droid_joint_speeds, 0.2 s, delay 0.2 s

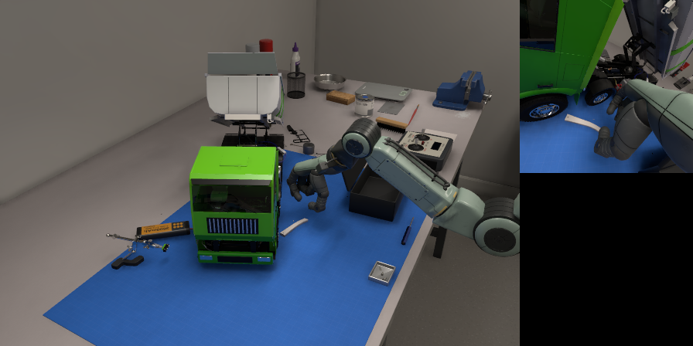R joints 42 33 88 -11 -85 27, 591 -476 57, 12 3 -99, 36 -93 1, 17, tips 22 30 129, 23 81 130, 8 53 89, -14 48 80. Torso joints 593. Camera 939 462 720, -21 -84 -49, -97 25 -2

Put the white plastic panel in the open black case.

[-0.01, 0.00, -0.06, -0.02, 0.05, 0.05, 0.89, -0.004, -0.010, 0.009, -0.004, 0.013, 0.008, 0.000, -0.005, 0.010, 0.000, 0.000, 0.005, 0.000]
